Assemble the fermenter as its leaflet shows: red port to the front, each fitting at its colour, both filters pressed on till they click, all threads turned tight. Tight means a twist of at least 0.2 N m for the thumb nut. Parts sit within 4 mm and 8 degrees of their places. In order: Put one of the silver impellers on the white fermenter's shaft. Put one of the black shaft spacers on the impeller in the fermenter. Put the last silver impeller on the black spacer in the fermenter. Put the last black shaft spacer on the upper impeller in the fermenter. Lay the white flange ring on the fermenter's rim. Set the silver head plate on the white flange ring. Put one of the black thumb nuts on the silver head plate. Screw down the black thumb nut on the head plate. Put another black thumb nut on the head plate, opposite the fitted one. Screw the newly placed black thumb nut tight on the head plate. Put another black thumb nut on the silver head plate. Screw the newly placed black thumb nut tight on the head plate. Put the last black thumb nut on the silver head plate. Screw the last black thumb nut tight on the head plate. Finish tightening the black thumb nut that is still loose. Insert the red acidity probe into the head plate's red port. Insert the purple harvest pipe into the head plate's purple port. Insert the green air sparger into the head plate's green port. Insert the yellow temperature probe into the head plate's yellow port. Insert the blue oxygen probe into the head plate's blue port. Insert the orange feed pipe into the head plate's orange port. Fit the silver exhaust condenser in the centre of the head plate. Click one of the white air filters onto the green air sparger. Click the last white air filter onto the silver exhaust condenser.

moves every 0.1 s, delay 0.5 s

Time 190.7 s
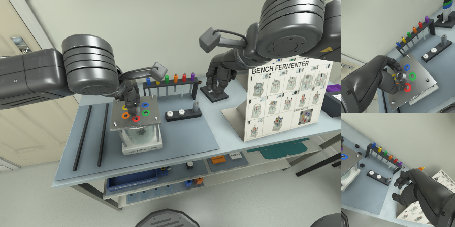C548 R536556328500600499489501599019t515530625i523563625m506564626r490540566l479539560e615515283 L475571325503600502509501400037t515479625i524427626m506427626r490459564l478460557e399535281 E487541

R500474498e499501510 L499474498e506503499
R500470498e497496508 L499470498e507496498
R500472498e496493507 L499473498e507494498
R499474499e496491505 L499475499e507493498
R499478500e497490504 L499478500e506492497
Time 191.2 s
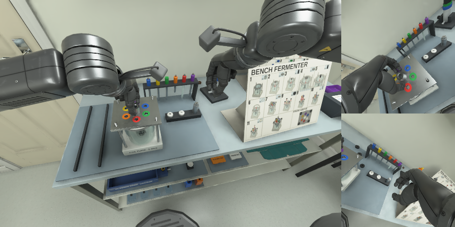C547 R535556329499600500489500599019t515530625i523563625m506564626r490540566l479539560e615520286 L475570326503600503509502400037t515479625i524427626m506427626r490460566l479461559e400539283 E487541

R499478500e496490504 L499479499e506493497
R499479499e496491504 L499480499e507494498
R499483499e496495505 L500484499e508499498
R499492499499500500500e496502505 L499492500e508507499
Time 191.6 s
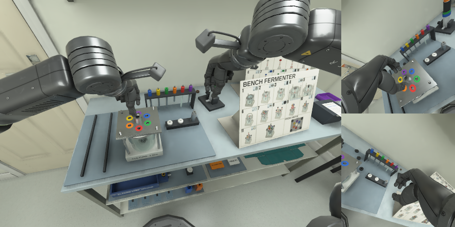C545 R535556333499600500489500599019t515530625i523563625m506564626r490540566l479539560e613528293 L474570330503600502509502400037t515479625i524427626m506427626r490460566l479461559e401548287 E487541

Re497504504 L499497500500500500500e505508500
hold
R499498499
hold
